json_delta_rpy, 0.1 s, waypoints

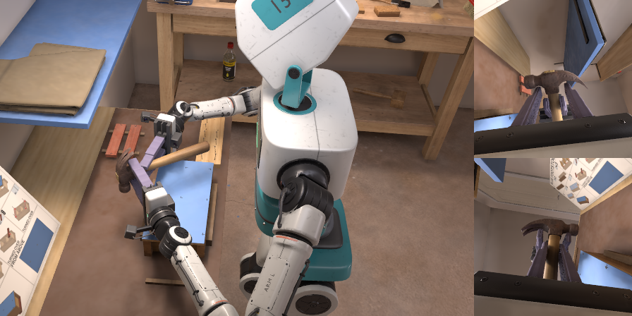R 432 11 1044, 25 97 0, 0 -1 -100, 24. L 457 23 1045, 51 -86 1, -1 1 100, 53. Base. Camera 227 995 1974, -2 -75 -66, -100 -2 6

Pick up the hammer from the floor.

{"right": {"position": {"x": 0.1, "y": 0.1, "z": 1.7}, "rotation": {"roll": 0.0, "pitch": 0.0, "yaw": 0.1}, "grip": 0.00}, "left": {"position": {"x": 1.6, "y": -1.7, "z": -0.2}, "rotation": {"roll": 0.1, "pitch": 0.1, "yaw": 0.0}, "grip": 0.42}, "base": {"forward": 0.3, "left": 0.0, "turn_left": 0.0}}
